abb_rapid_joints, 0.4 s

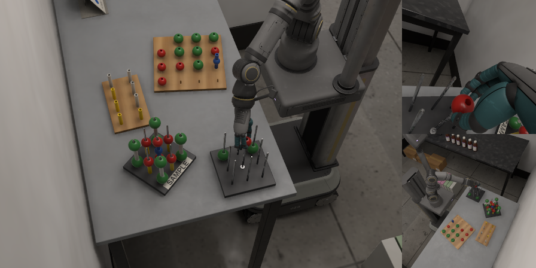R joints -50 10 -12 114 44 30 -41, 359 337 176, -19 13 -97, 63 78 -2, 25, tips 12 19 104, 18 56 105, 3 57 105. Torso joints 575. Base. Camera 718 1083 1484, -15 -52 -84, -96 27 1
MoveAbsJ [-49.8,9.6,-12.2,113.6,43.7,29.9,-41.3], vmax, fine, tool0;
g_MoveTo 24.9;
Set_thumb [12.1,19.2,104.1];
Set_index [18.4,56.4,105.3];
Set_middle [3.3,57.1,105.3];
Set_torso [575.2];
Set_base [0.0,0.0,0.0];

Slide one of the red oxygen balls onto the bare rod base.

MoveAbsJ [-46.4,15.8,-8.6,117.2,59.4,23.7,-58.3], vmax, fine, tool0;
g_MoveTo 10.0;
Set_thumb [13.7,31.5,101.6];
Set_index [17.7,48.2,102.5];
Set_middle [3.7,52.4,103.3];
Set_base [0.0,0.2,0.0];
